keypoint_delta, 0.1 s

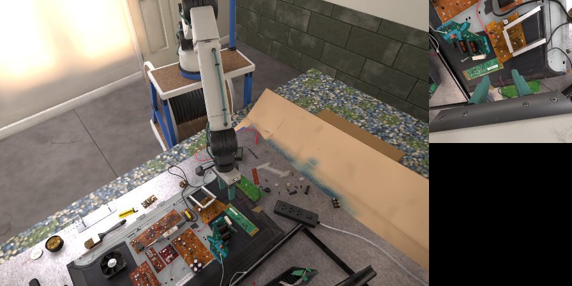R 4 806 524, 4 99 -14, -53 14 83, 48. Camera 930, -4 73 68, 100 5 0

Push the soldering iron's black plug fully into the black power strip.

R543502507517504524522497528
